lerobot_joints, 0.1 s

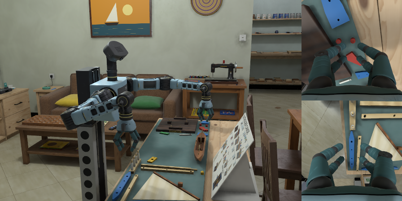R joints 116 109 -94 106 87 -112 -3, 300 -549 159, 0 0 -100, 100 0 0, 39, tips 19 -27 131, 19 28 131, -19 27 131, -19 -28 131. L joints 90 28 -91 49 -90 89 -2, 620 257 69, 0 0 -100, 92 -39 0, 25, tips 19 21 131, 19 -21 131, -19 -21 131, -19 20 131. Torso joints 609. Base. Camera 694 -1833 687, -21 95 -23, 98 21 -2
{"right_j1.pos": 116.3, "right_j2.pos": 108.7, "right_j3.pos": -94.5, "right_j4.pos": 105.8, "right_j5.pos": 87.5, "right_j6.pos": -111.7, "right_j7.pos": -2.9, "right_grip.pos": 35, "right_thumb_x.pos": 18.6, "right_thumb_y.pos": -27.4, "right_thumb_z.pos": 130.9, "right_index_x.pos": 18.6, "right_index_y.pos": 27.6, "right_index_z.pos": 131.0, "right_middle_x.pos": -18.6, "right_middle_y.pos": 27.3, "right_middle_z.pos": 131.0, "right_ring_x.pos": -18.6, "right_ring_y.pos": -27.5, "right_ring_z.pos": 130.8, "left_j1.pos": 89.6, "left_j2.pos": 28.1, "left_j3.pos": -90.9, "left_j4.pos": 49.1, "left_j5.pos": -89.5, "left_j6.pos": 89.1, "left_j7.pos": -1.7, "left_grip.pos": 23, "left_thumb_x.pos": 18.6, "left_thumb_y.pos": 20.9, "left_thumb_z.pos": 131.2, "left_index_x.pos": 18.6, "left_index_y.pos": -20.5, "left_index_z.pos": 131.2, "left_middle_x.pos": -18.6, "left_middle_y.pos": -20.5, "left_middle_z.pos": 131.2, "left_ring_x.pos": -18.6, "left_ring_y.pos": 20.5, "left_ring_z.pos": 131.2, "t1.pos": 609.3, "forward.pos": 0.0, "left.pos": 0.0, "turn_left.pos": 0.0}

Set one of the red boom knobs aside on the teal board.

{"right_j1.pos": 116.2, "right_j2.pos": 108.6, "right_j3.pos": -94.4, "right_j4.pos": 105.7, "right_j5.pos": 87.5, "right_j6.pos": -111.7, "right_j7.pos": -2.9, "right_grip.pos": 35, "right_thumb_x.pos": 18.6, "right_thumb_y.pos": -27.6, "right_thumb_z.pos": 130.7, "right_index_x.pos": 18.6, "right_index_y.pos": 27.9, "right_index_z.pos": 130.7, "right_middle_x.pos": -18.6, "right_middle_y.pos": 27.4, "right_middle_z.pos": 131.3, "right_ring_x.pos": -18.6, "right_ring_y.pos": -27.6, "right_ring_z.pos": 130.8, "left_j1.pos": 87.3, "left_j2.pos": 28.2, "left_j3.pos": -91.4, "left_j4.pos": 49.7, "left_j5.pos": -90.1, "left_j6.pos": 86.6, "left_j7.pos": -1.1, "left_grip.pos": 23, "left_thumb_x.pos": 18.6, "left_thumb_y.pos": 20.8, "left_thumb_z.pos": 131.2, "left_index_x.pos": 18.6, "left_index_y.pos": -20.9, "left_index_z.pos": 131.3, "left_middle_x.pos": -18.6, "left_middle_y.pos": -20.9, "left_middle_z.pos": 131.3, "left_ring_x.pos": -18.6, "left_ring_y.pos": 20.8, "left_ring_z.pos": 131.3, "t1.pos": 609.3, "forward.pos": -0.2, "left.pos": -0.3, "turn_left.pos": 0.0}
